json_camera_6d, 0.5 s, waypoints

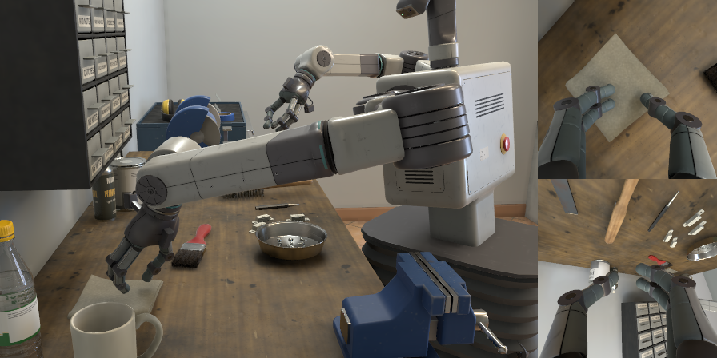R 11 -148 1461, -54 80 -24, 63 20 -75, 23, tips 0 -21 145, 12 20 146, -12 20 146. L -231 171 925, -38 82 43, 67 -8 74, 35, tips 0 27 146, 12 -25 146, -12 -25 146. Camera 453, 1 -96 -27
{"right": {"position": [0.011, -0.148, 1.461], "rotation": [0.555, 0.558, 0.617, 0.629, 0.204, -0.750], "gripper": 0.023, "thumb": [0.000, -0.021, 0.145], "index": [0.012, 0.020, 0.146], "middle": [-0.012, 0.020, 0.146]}, "left": {"position": [-0.231, 0.171, 0.925], "rotation": [-0.643, -0.567, 0.515, 0.665, -0.080, 0.742], "gripper": 0.035, "thumb": [0.000, 0.027, 0.146], "index": [0.012, -0.025, 0.146], "middle": [-0.012, -0.025, 0.146]}}

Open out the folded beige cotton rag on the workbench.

{"right": {"position": [0.012, -0.147, 1.460], "rotation": [0.540, 0.558, 0.630, 0.643, 0.209, -0.737], "gripper": 0.024, "thumb": [0.000, -0.022, 0.145], "index": [0.012, 0.020, 0.146], "middle": [-0.012, 0.020, 0.146]}, "left": {"position": [-0.235, 0.191, 0.933], "rotation": [-0.643, -0.568, 0.515, 0.664, -0.077, 0.744], "gripper": 0.034, "thumb": [0.000, 0.027, 0.145], "index": [0.012, -0.025, 0.146], "middle": [-0.012, -0.025, 0.146]}}
